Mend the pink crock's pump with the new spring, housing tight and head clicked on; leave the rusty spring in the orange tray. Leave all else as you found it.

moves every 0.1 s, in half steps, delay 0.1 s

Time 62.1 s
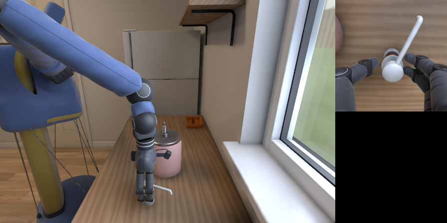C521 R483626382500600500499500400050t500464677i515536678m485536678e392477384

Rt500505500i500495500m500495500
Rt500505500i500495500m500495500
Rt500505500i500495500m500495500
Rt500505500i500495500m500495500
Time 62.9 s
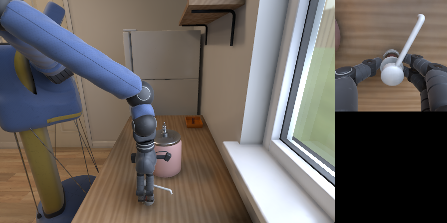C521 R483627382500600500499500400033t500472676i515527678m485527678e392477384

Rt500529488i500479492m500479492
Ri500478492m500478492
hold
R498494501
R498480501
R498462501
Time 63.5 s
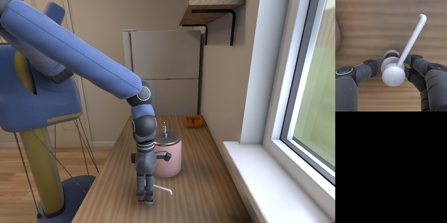C521 R483627382500600500499500400030t500473676i515526678m485527678e392476384

R497438504
R498420510500498500500e485472510
R503404521e484468512
R508396530e487466515
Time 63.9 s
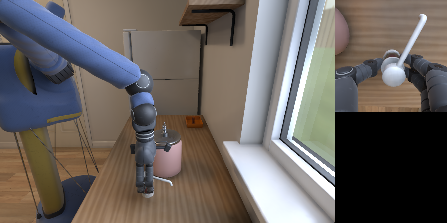C521 R483613383500600500500500400030t500473676i515526678m485527678e387469386

R511396541500498500500e495464518
R514404551e503468519
R517412561501498502500e509474518
R520418568
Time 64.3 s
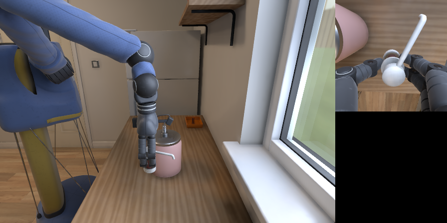C521 R486593392501600499501499400030t500473676i515526678m485527678e384460390

R521422574501498502500
R522426581
R523430582502498499500
R525430582502498499500
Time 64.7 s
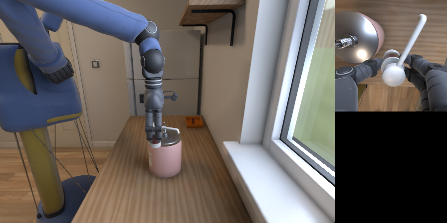C521 R491577408500600499502499400030t500473676i515526678m485527678e387454395

R523430582
R522436581500498500500
R517452572
R515472557503498501500
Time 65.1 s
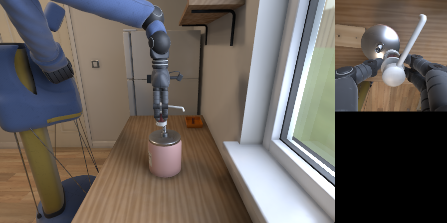C521 R496564425500600499504499400030t500473676i515526678m485527678e392449401

R509496536503498501500
R503514519
R499514507
hold
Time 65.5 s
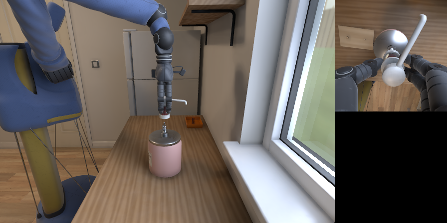C521 R498564432500600500505500400030t500473676i515526678m485527678e395450401

hold
hold
R495510498
R494524496
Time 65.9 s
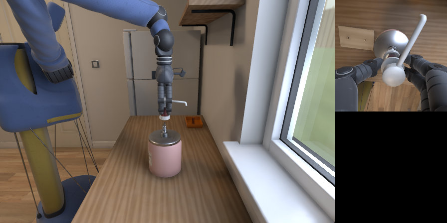C521 R498564432500600500505500400030t500473676i515526678m485527678e395450401

R495538498
R496542500
R495544503
R496542502
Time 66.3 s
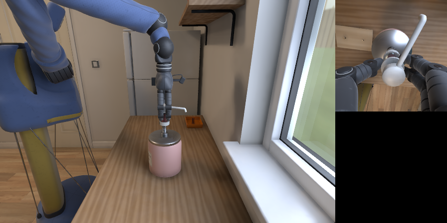C521 R498573431500600500505500400030t500473676i515526678m485527678e397455399

R496536502
R497526499499502498500
R496512500499516498500
R496504502500530500500
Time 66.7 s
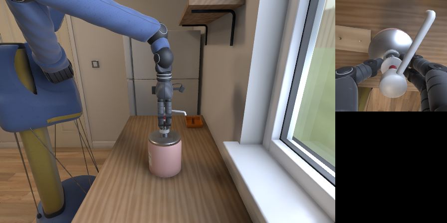C521 R498581431500600500503500400030t500473676i515526678m485527678e399458397

R498500501500538500500
R498500501500540500500e508528485
R498500501500540500500
R498500501500540500500
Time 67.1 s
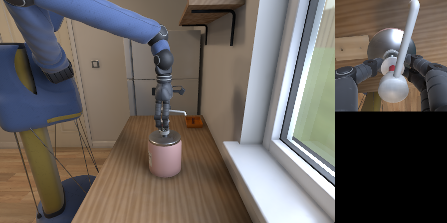C521 R498582431500600500476500403030t500473676i515526678m485527678e399462394

R496500502499538498500
R496500502497536499500
R496502502498524501500
R498504501
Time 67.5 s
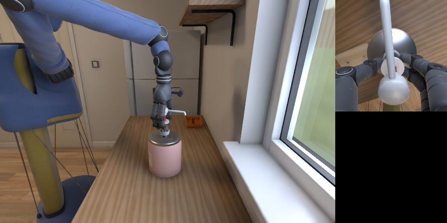C521 R498582431500600500450500413030t500473676i515526678m485527678e400465393

R498504501
R496502500500504500500
R496504500500526500500
R496504500500552500500e504494507
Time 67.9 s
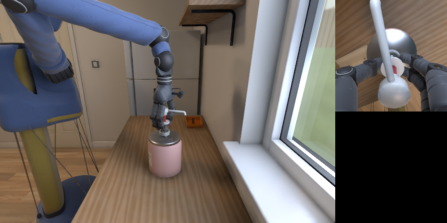C521 R498583431500600499446499416030t500473676i515526677m485526677e400466393

R496504500500576500500e503494505
R496502500499592498500
R496504500499598498500
R496504500500600500500
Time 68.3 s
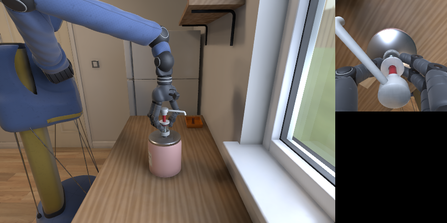C521 R498583431500600500409500459030t500473676i515526677m485526677e400467392

R496504500500602500500
R495504503500602500500
R495504503498600501500
R495504503498598501500
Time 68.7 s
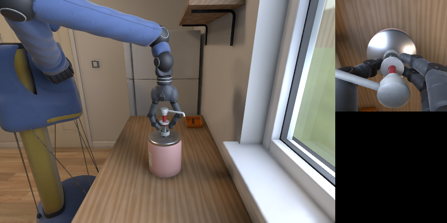C521 R498583430500600500405500531030t500473676i515526677m485526677e400473389

R495502503500598500500
R495502503500596500500
R495502503500594500500e504496504
R495502503498596501500
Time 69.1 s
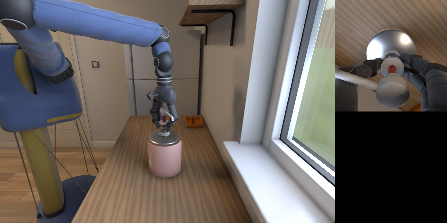C521 R498583430500600500447500585030t500473676i515526677m485526677e400475387

R494502505497598499500
R496502504499596498500e502522490
R495502503500594500500e503490505
R496502504500594500500e506488508
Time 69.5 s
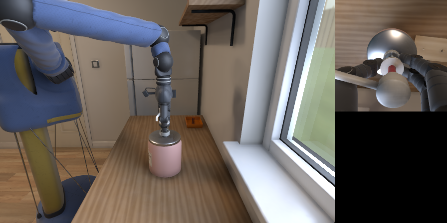C521 R497583430500600500515500599030t500473676i515526677m485526677e400475387

R496502504498596501500
R496502504500598500500
R497502504500598500500e504500503
R497502504500594500500e504488509
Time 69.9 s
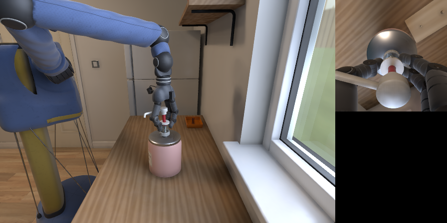C521 R497583430500600500575500566030t500473676i515525677m485526677e400476387

R497502504498594501500
R497502504500596500500
R497502504500598500500e505508497
R497502504500596500500e506488508
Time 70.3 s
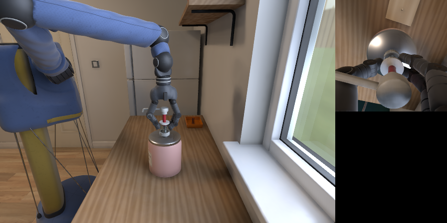C521 R497584431500600500600500502030t500473676i515525677m485526677e400476387

R497502504498592501500e508492507
R497502504498582501500e504476513
R498502501500568500500e503450528
R496502502500540500500e503458523
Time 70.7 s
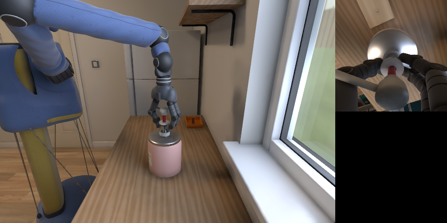C521 R497584431500600499582500443030t500473676i515526677m485526677e400469391

hold
hold
hold
R498500501t500514495i500489497m500489497
